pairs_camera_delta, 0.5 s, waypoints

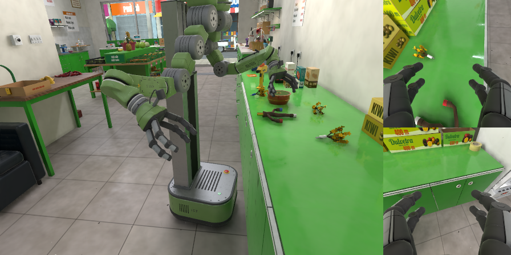R -31 43 622, 74 66 -10, -43 34 -84, 97, tips 18 -58 147, 18 56 147, -18 56 147, -18 -56 147. L 491 -195 1178, 18 91 -38, -98 21 2, 97, tips 18 58 147, 18 -55 147, -18 -55 147, -18 55 147. Base. Camera 523, -5 -92 -39

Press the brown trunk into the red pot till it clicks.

R: position x=+0 y=+0 z=+0 grip=-33 thumb thumb_x=+0 thumb_y=+14 thumb_z=+0 index index_x=+0 index_y=-21 index_z=+0 middle middle_x=+0 middle_y=-21 middle_z=+0 ring ring_x=+0 ring_y=+21 ring_z=+0 | L: position x=+18 y=+29 z=+27 rotation rx=+4.9 ry=-31.1 rz=-4.3 grip=-33 thumb thumb_x=+0 thumb_y=-14 thumb_z=+0 index index_x=+0 index_y=+22 index_z=+0 middle middle_x=+0 middle_y=+22 middle_z=+0 ring ring_x=+0 ring_y=-22 ring_z=+0 | base forward=+0 left=+0 turn_left=+0.0
